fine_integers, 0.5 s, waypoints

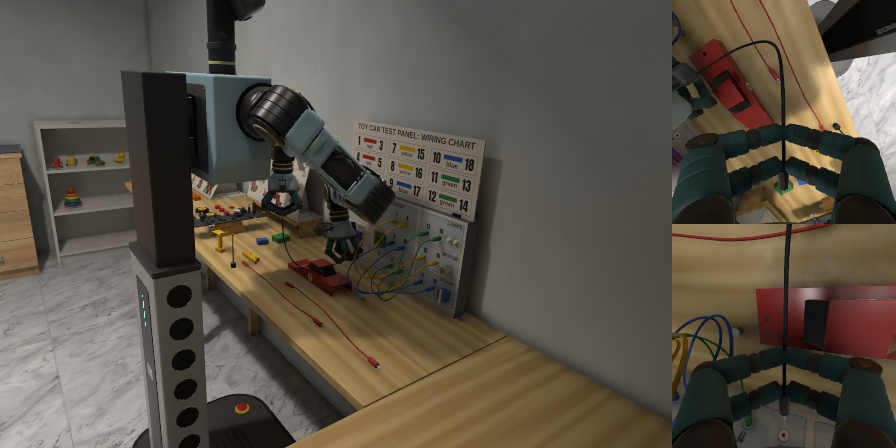R 384 -78 67, -1 -28 -96, 0 96 -28, 0, tips 19 -6 110, 19 7 110, -19 9 108, -19 -10 108. L 249 60 198, 0 0 -100, -87 50 0, 0, tips 19 7 109, 19 -7 109, -19 -9 109, -19 9 109. Base. Camera -374 -1023 593, 57 76 -31, 80 -59 5
38429,-7807,6708,-96,-31018,4402,0,1857,-579,10965,1857,748,10966,-1857,924,10837,-1857,-955,10835,24882,6024,19801,15723,-27190,-16,0,1857,660,10893,1857,-720,10896,-1857,-916,10908,-1857,884,10903,0,0,0

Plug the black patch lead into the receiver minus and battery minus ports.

43438,-8761,4708,-97,-31076,4359,6,1857,-303,10786,1857,311,10677,-1857,703,10721,-1857,-734,10719,26128,5356,19201,14495,-27863,40,0,1857,509,10792,1857,-423,10684,-1857,-493,10644,-1857,474,10646,-2,-59,-2
